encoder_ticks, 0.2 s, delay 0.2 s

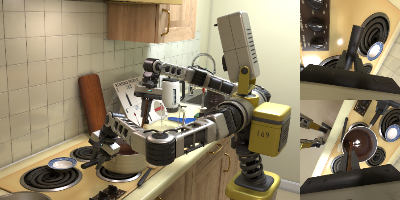R joints 104 -10 -78 66 -80 93 -57, 411 156 242, 2 19 -98, 70 70 15, 9. L joints 67 80 -68 109 -108 71 122, 465 402 93, 41 4 -91, 91 2 42, 23. Torso joints 466. Base. Camera -375 1341 673, 52 -81 -25, -83 -55 4
3229,1937,1163,2797,1137,3108,1399,9,2809,2961,1278,3291,819,2851,3437,23,466,0,0,2048

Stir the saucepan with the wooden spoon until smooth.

3229,1925,1158,2772,1096,3052,1379,0,2809,2961,1278,3291,819,2850,3441,17,466,0,0,2048
